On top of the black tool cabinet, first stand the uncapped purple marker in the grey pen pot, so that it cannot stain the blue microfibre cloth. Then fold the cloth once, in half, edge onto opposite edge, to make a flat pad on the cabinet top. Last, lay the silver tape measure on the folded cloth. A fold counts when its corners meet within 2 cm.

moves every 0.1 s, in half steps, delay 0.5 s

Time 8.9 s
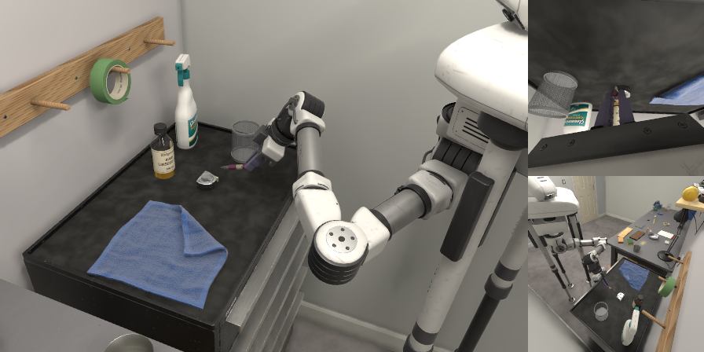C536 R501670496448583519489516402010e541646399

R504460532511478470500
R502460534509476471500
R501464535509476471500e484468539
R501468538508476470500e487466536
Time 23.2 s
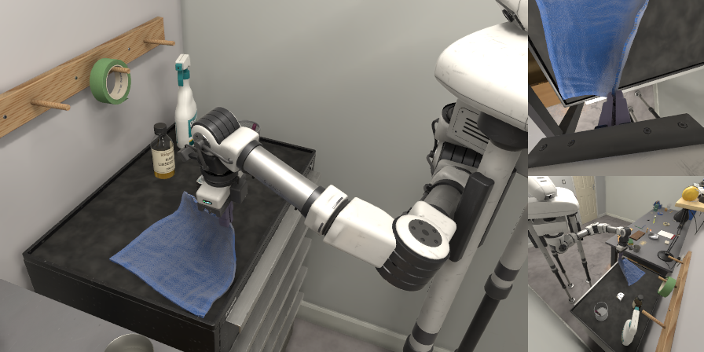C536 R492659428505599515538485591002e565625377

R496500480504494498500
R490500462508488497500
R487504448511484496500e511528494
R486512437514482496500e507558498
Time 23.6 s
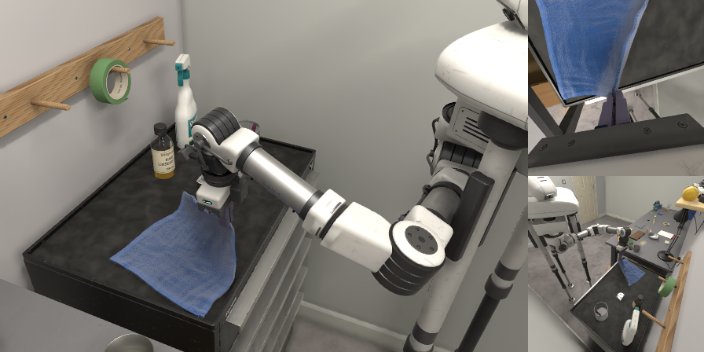C536 R492659428505599515538484591002e563630377

R486522434512484495500e503562503
R483532437512484495500e502552504
R485542444510486495500e503548505
R486548453508488497500e503544505
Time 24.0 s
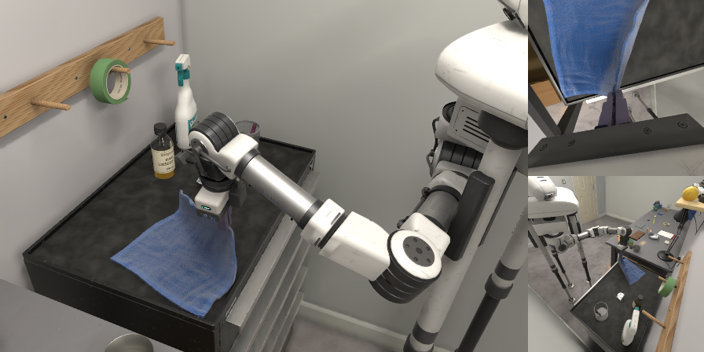C536 R491659424506598518534481592002e564633377

R489546464507490498500e503540505
R493536475504492498500e503532505
R496524483504494498500e503518503
R498512493
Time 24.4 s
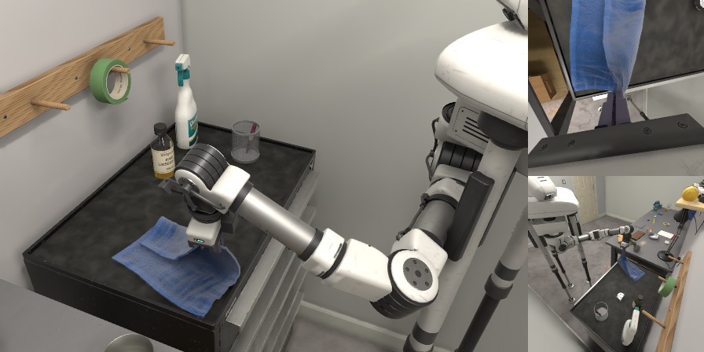C536 R488663412506596528523472593002e565644377

R500504497
hold
hold
R500500500500500500500
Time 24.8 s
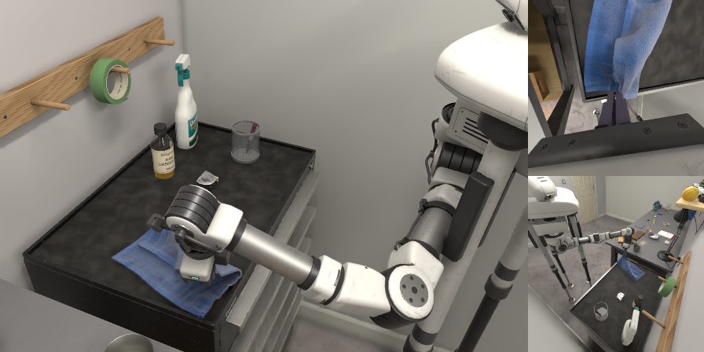C536 R486671404506594533516467593002e566652378

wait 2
R498504496
R497512492
R493524486
R493534483
R493536483
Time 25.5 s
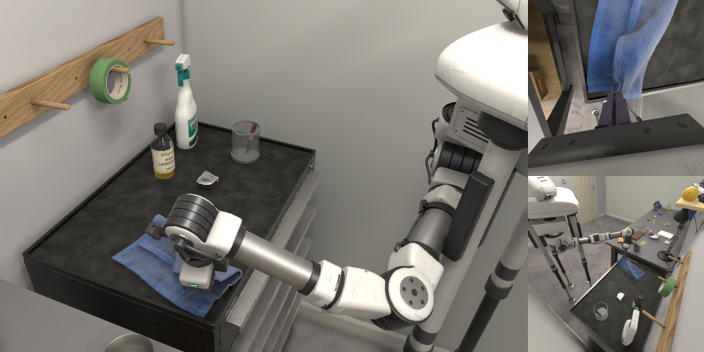C536 R486673403506594534515466593002e566653378

R493534486
R497526492
R498518496
R500510497
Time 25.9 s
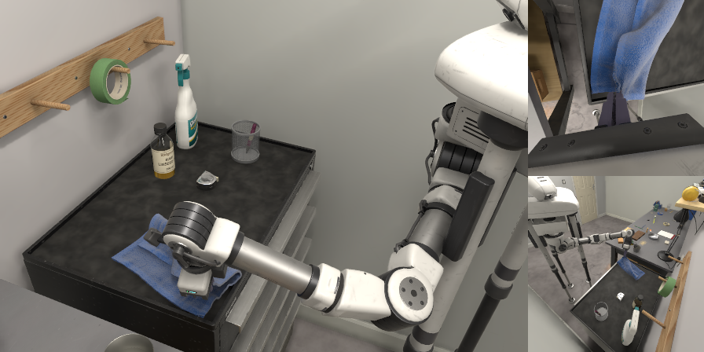C536 R485677401506594534515466593002e566654378

hold
R500500500
hold
hold
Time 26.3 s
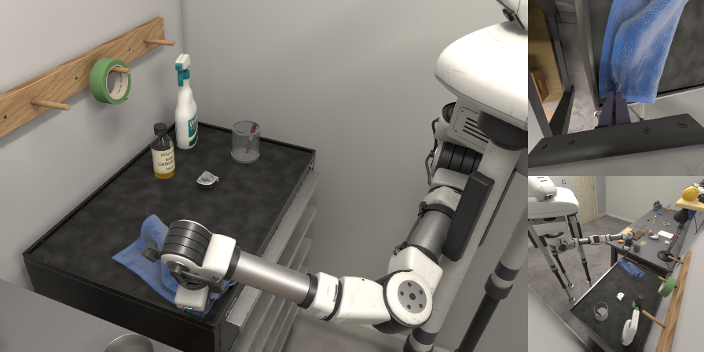C536 R484682398506594534515466593002e566656378

hold
R500500500500500500523
hold
hold
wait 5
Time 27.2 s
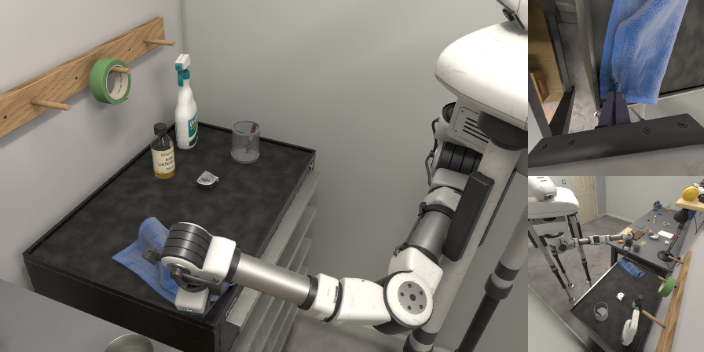C536 R484684398506594534515466593002e567656378

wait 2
R500490497499502502500
R498478493497504500500
R494462492495508503500e488462495
R488452495492512503534e487442494
R479448508490516505500e483422495
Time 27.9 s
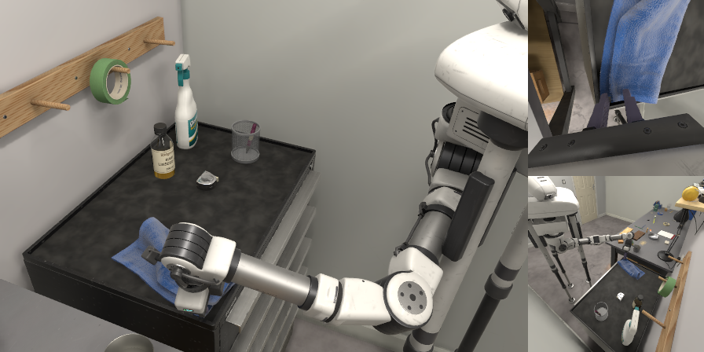C536 R484684398506594534515466593025e567656378

R468452525488518505500e475412505
R452466549486520507500
R442480566486520507500
R436492577488520505500
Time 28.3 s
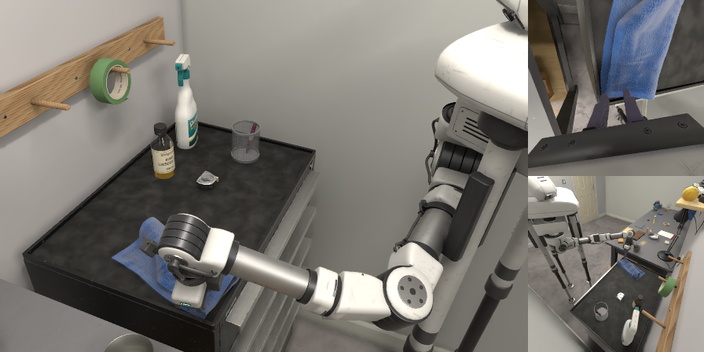C536 R483678397506595531519468593025e566653378

R435494581488520505500
R433494582486520507500
R433494582486520507500e441446568
R432496581486520507500e441450576
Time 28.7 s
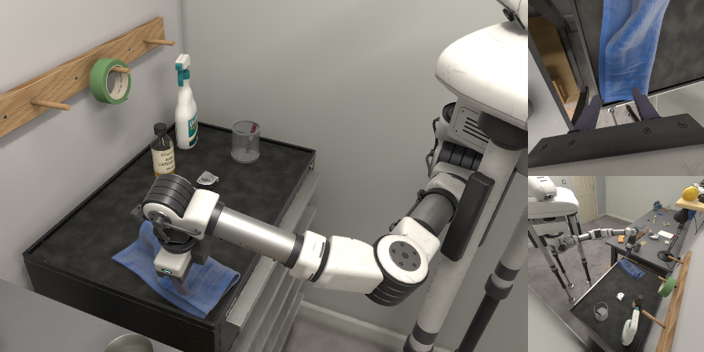C536 R476670403506597522532477592059e560638379

R434494578486520507500e443468583
R442498572489518506500
R451496559490514505500
R467498540493510505500
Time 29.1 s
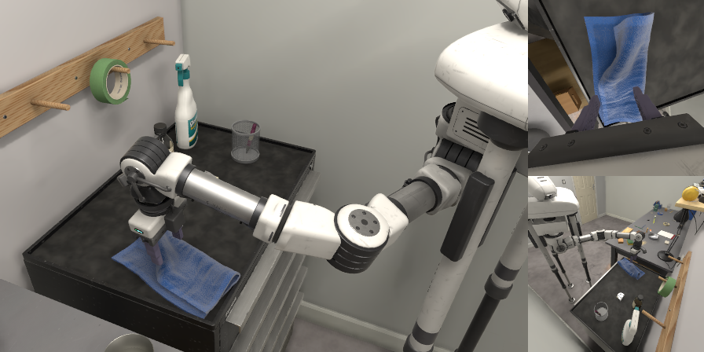C536 R462668420504599512545487588059e547633391

R479498527495506503500
R489500512
hold
hold
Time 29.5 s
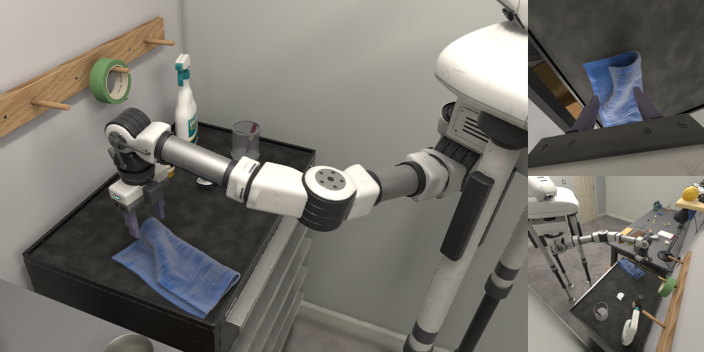C536 R451667433502600504556495583059e535625407

hold
R492506488500498500482
R483514474500494500500
R473530464500492500500
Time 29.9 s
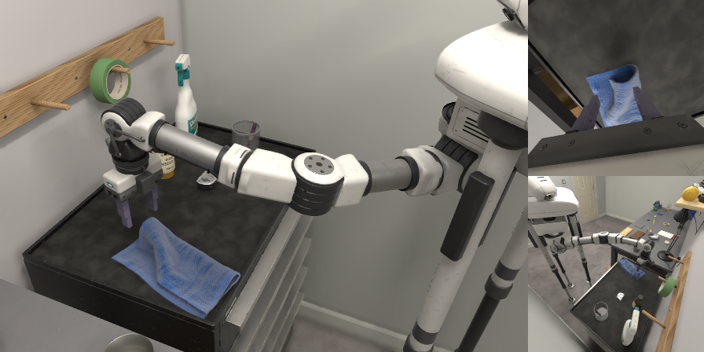C536 R446667440500600500560500580059e531624416

R473544464500492500500
R481552473
R494552489
R503544505
R509534514
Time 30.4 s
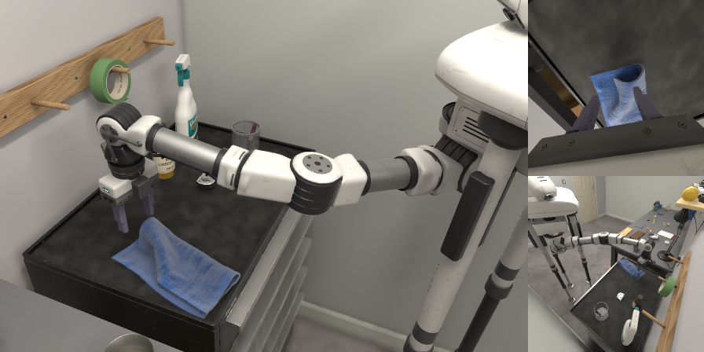C536 R444668437500600500559500581059e531624417

R513526519
R514524517
R511524515
R508524512
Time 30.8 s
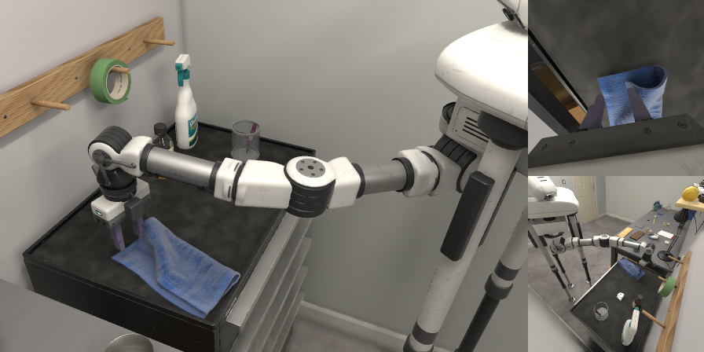C536 R441679432501600500556500583041e529628420

R506520508
R505512504
R503506503
hold
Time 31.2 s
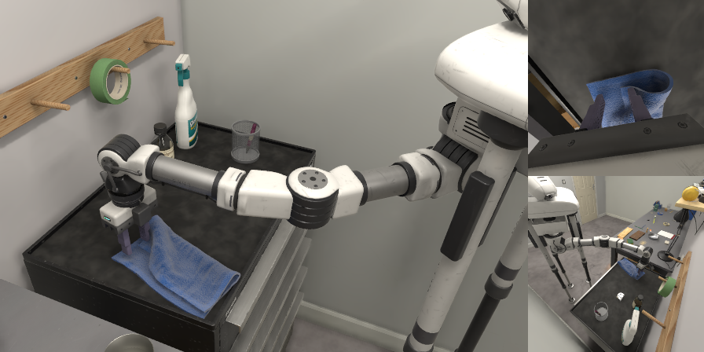C536 R443684435500600500556500583041e530632416

hold
hold
hold
hold
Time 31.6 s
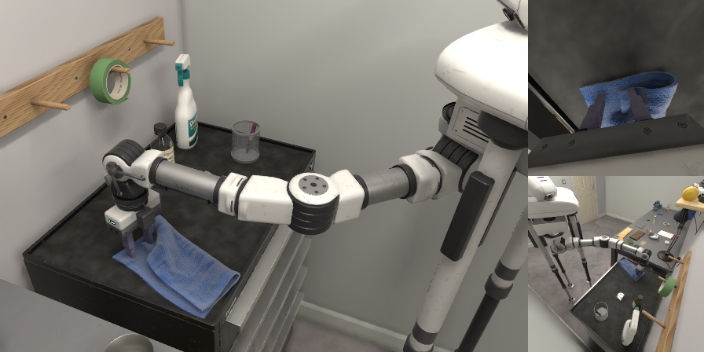C536 R444688437500600500556500583041e531634415

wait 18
R500500503500498500492
R503500505500498500484
R505500510
R506502508500500500475
R505502507
R505502507500500500491
R505500507
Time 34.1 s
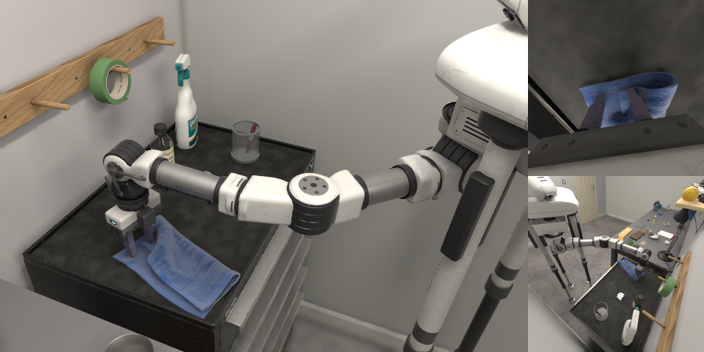C536 R444688437500600500555500583041e531634415

R506500508500500500495
R506500508500502500495
R503502508
R502502504500500500500
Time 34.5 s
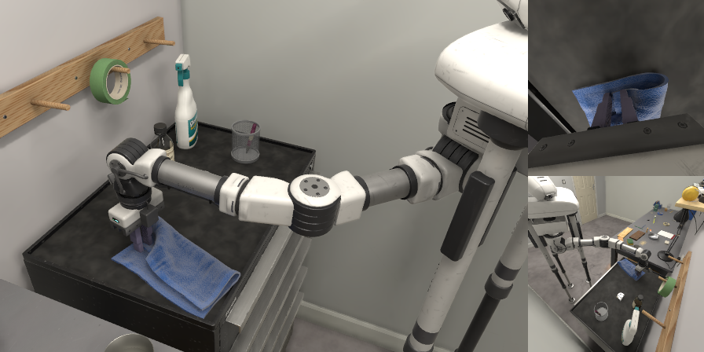C536 R445688439500600500555500583010e531634414

hold
hold
hold
R502492501502500501500
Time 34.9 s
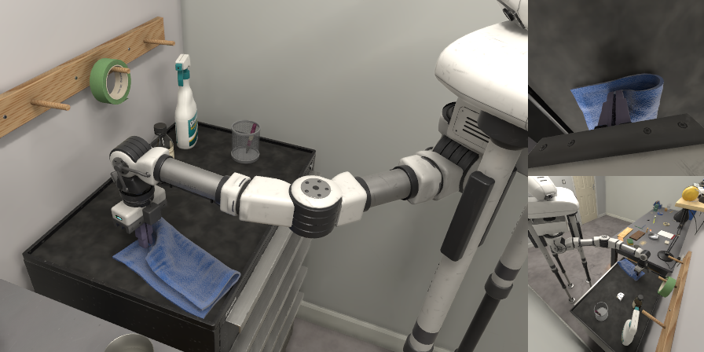C536 R446688440500600500555500583002e532634413

R502482501503500503500
R502462501507500504500
R500446500510500504500
R494432498516500506500
R486432495520500507500
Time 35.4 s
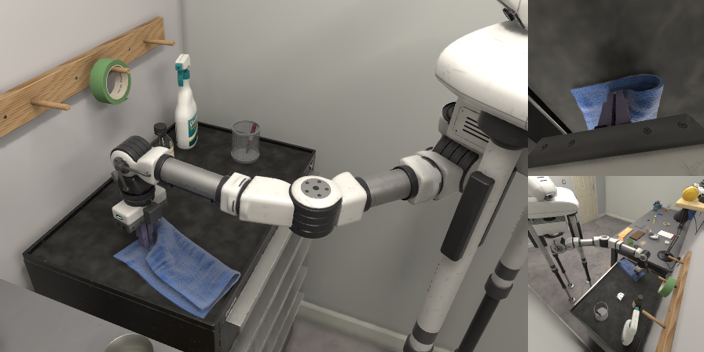C536 R446688441500600500555500583002e532634413

R473446485525500511500
R466468478525502511500
R464500474523502510500
R466522478519500509500
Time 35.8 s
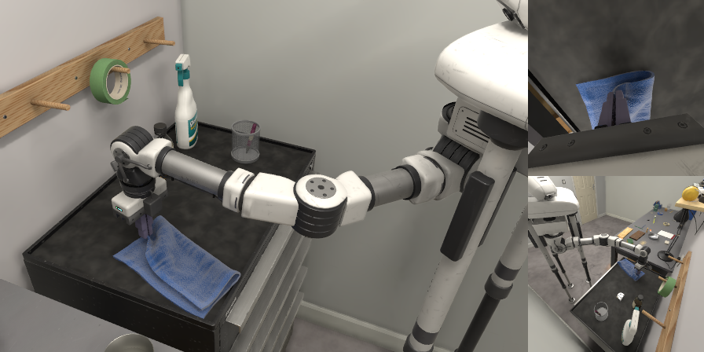C536 R447679441498600505556497583002e533632410

R475530483513500506500
R485524490507500504500
R494512495
hold
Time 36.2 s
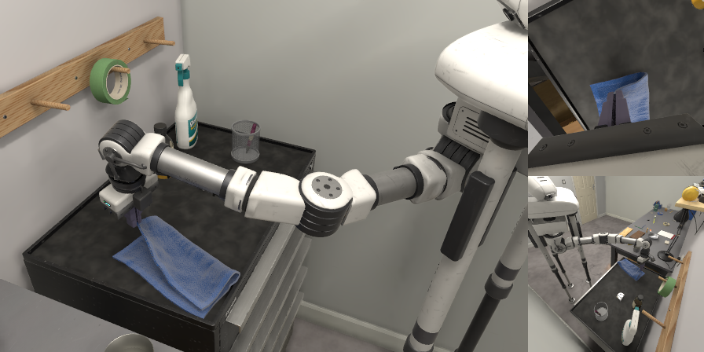C536 R441670438491597522557487581002e534629408

hold
hold
R495504496
R489510491
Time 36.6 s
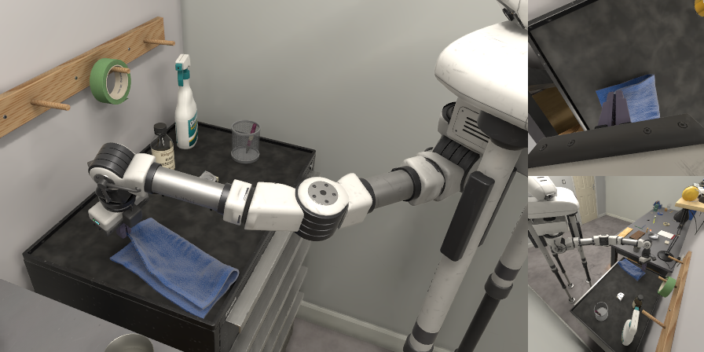C536 R437674435488595529558483580002e533633410

R483520486
R480526483
R480532483
R485532487
R491526489
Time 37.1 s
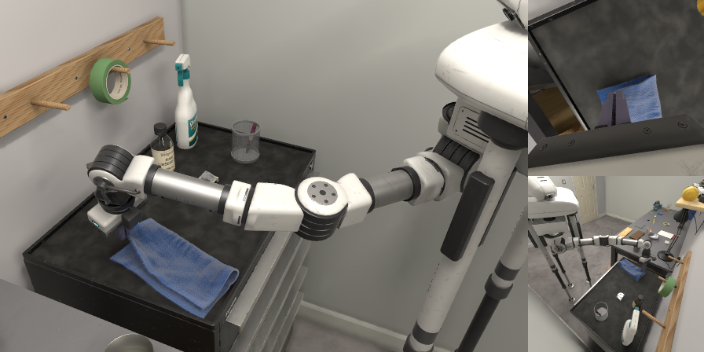C536 R436675434487595529557483580002e533633410

R495516493
R497508497
hold
hold
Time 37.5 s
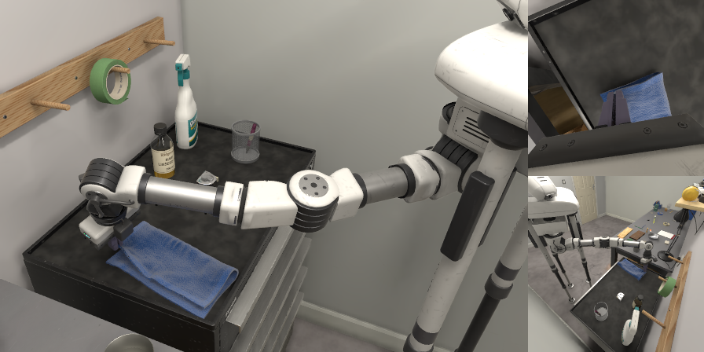C536 R433681431487595530557483580002e530634416

hold
R500500500500500500523
hold
R500500500
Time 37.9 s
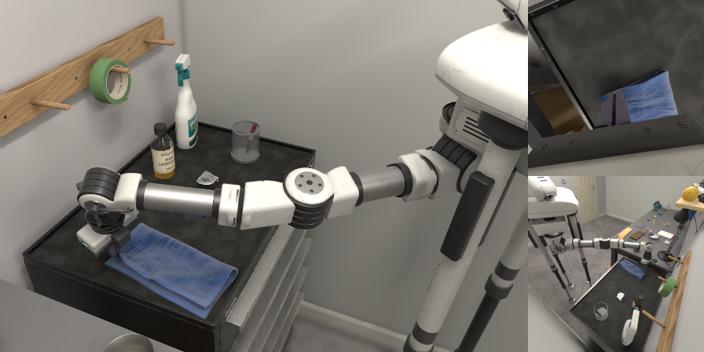C536 R432684429487595530557483580002e529635419

hold
hold
hold
hold
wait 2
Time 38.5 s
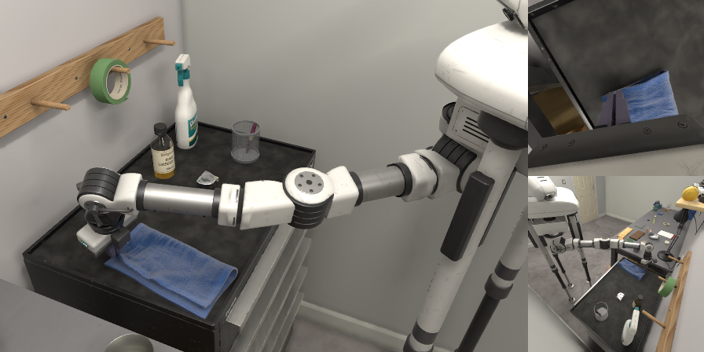C536 R432684429487595529557483580010e529635419

hold
R500502497496498499500
R500504497490496499500
R498504496480494498500
R498508493473490498500
R497510495471490496500
R497514492473490498500
